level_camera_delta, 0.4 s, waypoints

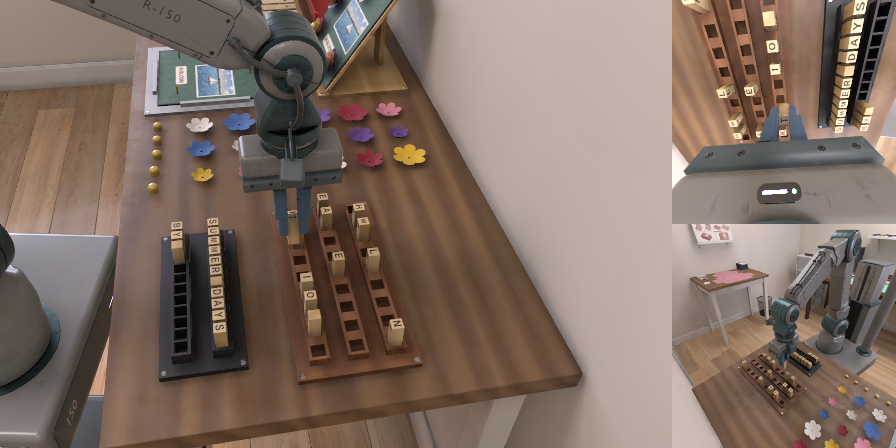R -39 522 565, 1 100 0, -98 1 -18, 13. Camera 611, 2 68 73, 100 -3 0

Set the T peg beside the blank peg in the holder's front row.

R381482482500500500487
